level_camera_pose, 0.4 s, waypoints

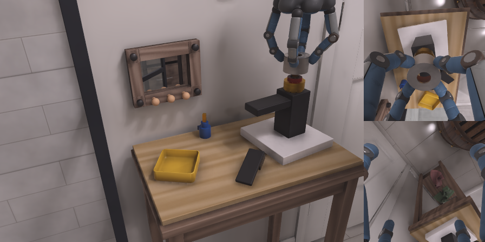R 612 318 769, 0 100 0, -88 0 -48, 195, tips 0 -110 179, 109 0 179, 0 109 179, -109 0 179. L 269 231 747, 0 100 0, 87 0 -49, 52, tips 0 35 178, 36 -1 178, 0 -37 178, -36 0 178. Base. Camera 485, -3 46 89, 100 7 0
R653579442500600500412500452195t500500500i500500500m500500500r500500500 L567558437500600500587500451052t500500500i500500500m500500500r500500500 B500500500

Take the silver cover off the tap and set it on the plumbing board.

L560552430500600500582500443037t500478488i465500481m500534482r532500482
